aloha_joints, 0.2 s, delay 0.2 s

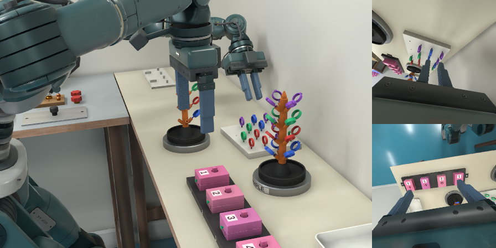R joints 1 102 14 126 -72 95 -142, 315 -362 227, 0 0 -100, 0 100 0, 110. L joints 78 14 -77 41 -69 73 114, 623 46 90, -2 -62 -79, 100 5 -6, 20. Torso joints 380. Base. Camera 73 -1092 515, 27 89 -37, 95 -31 -5
[1.356, 0.250, -1.352, 0.716, -1.202, 1.276, 1.983, 0.18, 0.013, 1.776, 0.248, 2.197, -1.251, 1.656, -2.478, 1.00, 0.380, 0.000, 0.000, 0.000]

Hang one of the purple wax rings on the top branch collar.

[1.326, 0.185, -1.360, 0.654, -1.245, 1.146, 1.929, 0.18, 0.012, 1.776, 0.248, 2.197, -1.251, 1.656, -2.478, 1.00, 0.380, 0.000, 0.000, 0.000]
